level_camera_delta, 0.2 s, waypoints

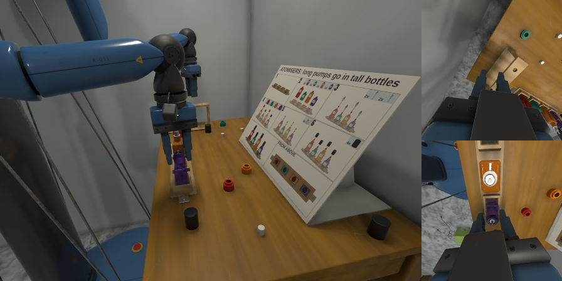R -90 223 429, 0 100 0, 95 0 32, 35. L -92 163 917, 0 100 0, 55 0 -84, 26. Base. Camera 315, -2 40 92, 100 5 0

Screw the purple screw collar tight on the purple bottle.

R500499500501447499500 B500500500
